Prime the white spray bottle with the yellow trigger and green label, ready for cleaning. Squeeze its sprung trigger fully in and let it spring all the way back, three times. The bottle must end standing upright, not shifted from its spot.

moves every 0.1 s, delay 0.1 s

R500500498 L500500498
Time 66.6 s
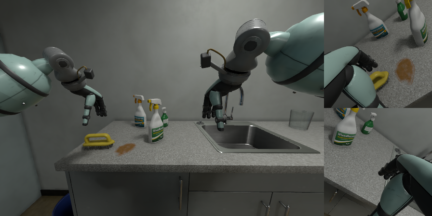C511 R545529335500600499505501600096t515488623i521606624m504606625r487607622e614511276 L439534358499600500495500400096t515512623i521394624m504394625r487393622e387531285

L508497501502501502500
L520492504505504505500
L534487509508506508500
R501499499 L543484513510508510500
L548482516511509511500
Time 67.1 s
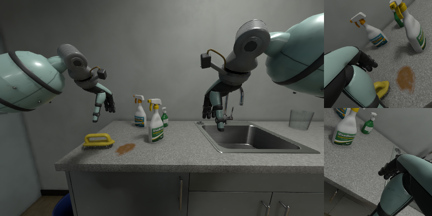C511 R545530335500600499505501600096t515488623i521606624m504606625r487607622e614511276 L450530362491599509488508401096t515512623i521394624m504394625r487393622e393528289

L548482517512509512500e540485522
L547483516512509512500e541485519
L547483516512509511500e542488518
L547484518512509511500e543491516
L546485520512510512500
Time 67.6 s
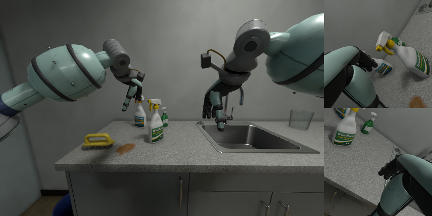C511 R545530335500600499505501600096t515488623i521606624m504606625r487607622e614511276 L475521373473590533468524408096t515512623i521394624m504394625r487393622e412519299

L546486521512510512500
L545488523512509511500
L541493527512509511500
L537498532512509512500
L524505530511508510500
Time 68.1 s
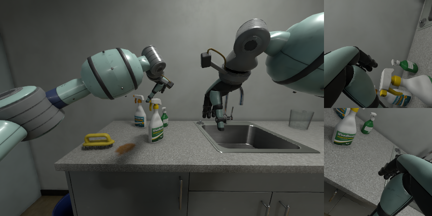C511 R545529335500600499505501600096t515488623i521606624m504606625r487607622e614511276 L499514389462573557446532422096t515512623i521394624m504394625r487393622e434515304

L508511524508507507500e512513508
L498510515505504504500
hold
L500500498501501500500
hold
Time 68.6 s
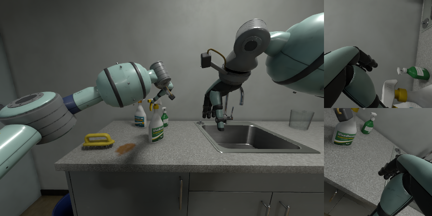C511 R545529335500600499505501600096t515488623i521606624m504606625r487607622e614511276 L504517398460562567437534431096t515512623i521394624m504394625r487393622e440518306

hold
L498500499
hold
L498499497
hold
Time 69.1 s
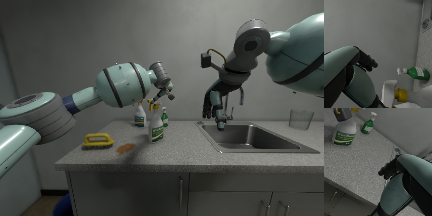C511 R545529335500600499505501600096t515488623i521606624m504606625r487607622e614511276 L503517399460562568436534431096t515512623i521394624m504394625r487393622e439518306

hold
L499499498
hold
L499500499
L496505504500501500500
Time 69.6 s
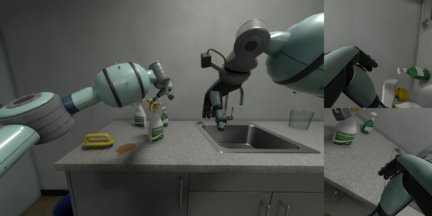C511 R545529335500600499505501600096t515488623i521606624m504606625r487607622e614511276 L503517398460562568436534431096t515512623i521394624m504394625r487393622e439518306

L493512511500502500500
L490517517499502500500
L489520520499502500500
L490518519500502499500
L491516516
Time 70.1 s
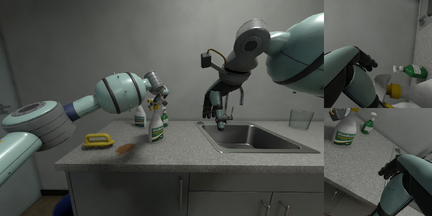C511 R545529335500600499505501600096t515488623i521606624m504606625r487607622e614511276 L499525407463563568434534433096t515512623i521394624m504394625r487393622e437523308

L492512511
L494508506
L497504502
hold
L500499498
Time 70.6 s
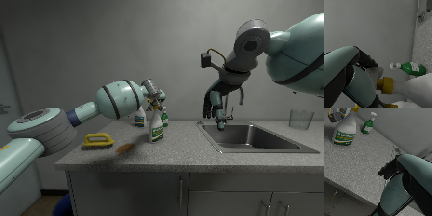C511 R545529335500600499505501600096t515488623i521606624m504606625r487607622e614511276 L496530413463563568434534433096t515512623i521394624m504394625r487393622e436527309

hold
Lt500499500i500501500m500501500r500501500
L500499497500501501500t500496501i500504501m500505500r500505500
Lt500496501i500505501r500505500
L501498498t500494501i500507501m500505500r500505500
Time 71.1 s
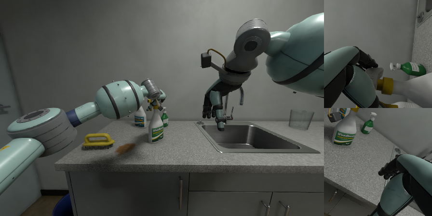C511 R545529335500600499505501600096t515488623i521606624m504606625r487607622e614511276 L496530413463563569433534434096t515510624i521397625m504397625r488397622e436527309

Lt500493500i500506500m500505500r500505500
Lt500494500i500505500m500505500r500505500
Lt500495500i500499500m500505500r500505500
Lt499500500m500505500r500505500
Lt500483501i500511501r500505500
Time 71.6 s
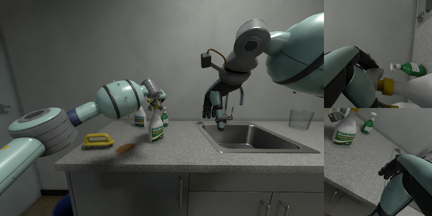C511 R545529335500600499505501600096t515488623i521606624m504606625r487607622e614511276 L496530413463563569433534434085t515503624i521402625m504403625r488404622e437527309

L500500498501500499500t501463499i499522501m500510500
L500500498502500498500t503447492i499529499m500515499
L500500498502500498500i499528499m500515499r500508500
L500499498502501498500t500457490i500530498m501518499r500510500
Lr501510500
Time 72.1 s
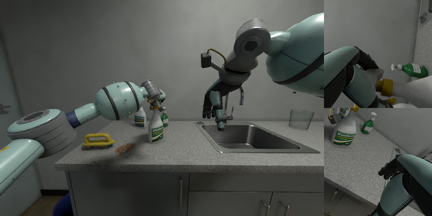C511 R545529335500600499505501600096t515488623i521606624m504606625r487607622e614511276 L496531413465562570434537435071t517493626i521407626m504405625r487409621e436528310

L500499498501500499500r501509500
Lt500455490m500516499
L500499497
hold
hold
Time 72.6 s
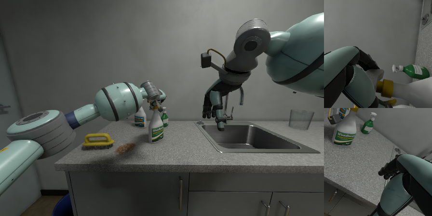C511 R545529335500600499505501600096t515488623i521606624m504606625r487607622e614511276 L497530413466562571434539435071t517494625i521409626m504407625r487412622e435529310

hold
hold
L501499497
L502498496
hold
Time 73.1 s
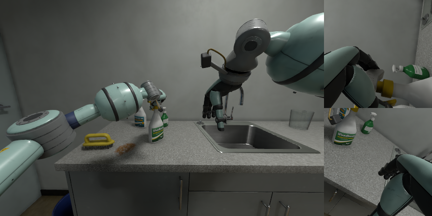C511 R545529335500600499505501600096t515488623i521606624m504606625r487607622e614511276 L497530413466562571434539435071t517494625i521409626m504407625r487412622e435529310

Lt499455490i499527498
hold
hold
L499498497499500501500t499458491i499525498m500512499r501506500
Lt498466494i499520499m500510499r501505500
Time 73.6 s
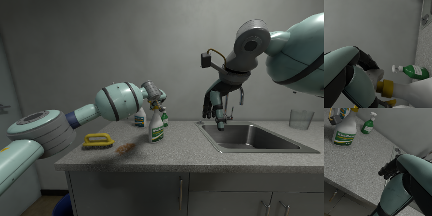C511 R545529335500600499505501600096t515488623i521606624m504606625r487607622e614511276 L497530413466562571434538435071t516494625i521409626m504407625r487412622e435529310

L498497497499500501500t496475497i500514500m500507500r501504500
L498497497498500502500t496484499i500509500m500504500r501502500
Lt495490500i500505500m500502500
L500498496t497493500i500503500m500501500r501501500
Lt501494500i500502500r500501500
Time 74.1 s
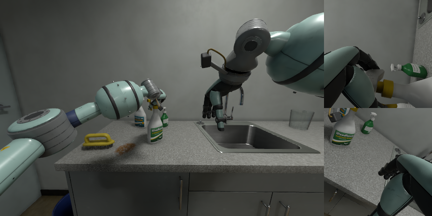C511 R545529335500600499505501600096t515488623i521606624m504606625r487607622e614511276 L496530413465563569433535434079t513501624i522408625m504406625r488411622e436528309

Lt502494500i500502500m500502500
Lt502494501i500502501m500501500r500501500
L500499497500500500500i499502501r499500500
Lt501495501i499502501m499501500r500499500
Lt500496501i499500500m499499500r500497500
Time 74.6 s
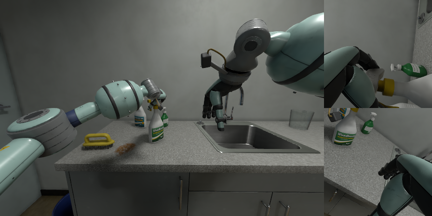C511 R545529335500600499505501600096t515488623i521606624m504606625r487607622e614511276 L496530413464563569433535434084t515504624i522405626m505404625r487410622e436528309

Lt500500501i500497500m499496500r501492500
Li500496500m500495500r500493500
Li499497500r500497500
Lm500499500
Lm500501500
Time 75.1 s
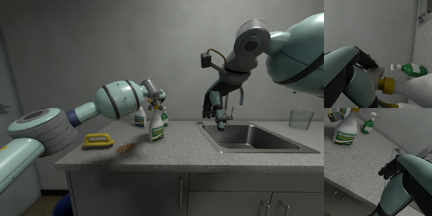C511 R545529335500600499505501600096t515488623i521606624m504606625r487607622e614511276 L496530413464563569433535434089t515504625i521400625m504399625r487402622e436528309

Lt500498500m500504500r500503500
L499500498501500499500t500496500m500505500r500504500
L500500499502500498500m500501500r500504500
L500500499502500498500t500501500m500501500r500501500
L500500499502500499500t501484501i500510502m500506500
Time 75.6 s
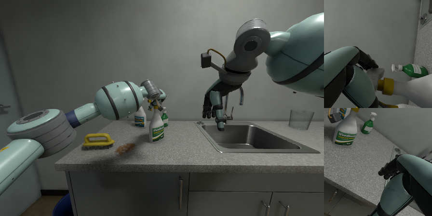C511 R545529335500600499505501600096t515488623i521606624m504606625r487607622e614511276 L497530413466562570434537435086t515502625i521400625m504400625r487406622e436528310

L500500498502500499500t502464498i500521502m500512500
L500500498t504450493i500528501m500516500
Lm500516500
Lt501458490i499527498m500520498r500502500
Lt500458490r500504500
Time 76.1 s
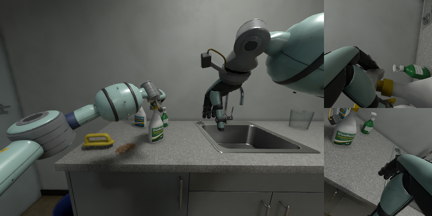C511 R545529335500600499505501600096t515488623i521606624m504606625r487607622e614511276 L496530413466561572435539436071t517492626i521407626m504404625r488406622e435529310

hold
Lt500456490i500525499m501517499
Lt500459491i500523499m501514499r500506500
Lt499468495i500518500m501511500r500505500
L500498496499500501500t497477497i500512500m501508500r500503500
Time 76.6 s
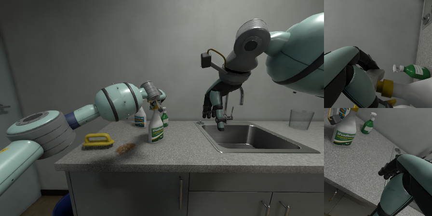C511 R545529335500600499505501600096t515488623i521606624m504606625r487607622e614511276 L497530413466561572435540436071t517493625i521408626m504406625r487410622e435529310

L500498495498500501500t496486499i500507500m501505500r501501500
L500498495498500501500t495492500i500503501m501503501r501500500
Lt496494500i500502501
L500499497499500501500t499493500i500501500m500503500r500499500
Lt501495501m500502500r500501500
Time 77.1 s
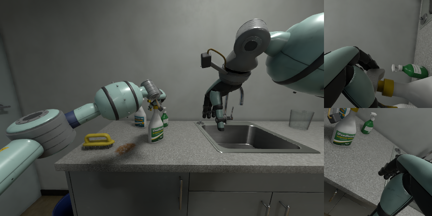C511 R545529335500600499505501600096t515488623i521606624m504606625r487607622e614511276 L496530413465562570434537435083t513502624i522405626m505403625r488408622e435528310

Lt502496501i500502500m500501500r500501500
Lt502496501i500501500m500501500r500501500
Lt501496501m500500499r500499500
Lt501497501i499500500m500499500
Lt501499500i500498500m500497500r500497500
Lt501499500i500497500m500497500r500497500
hold
Li500500501m500501500
Li499505500m499505500r500504500
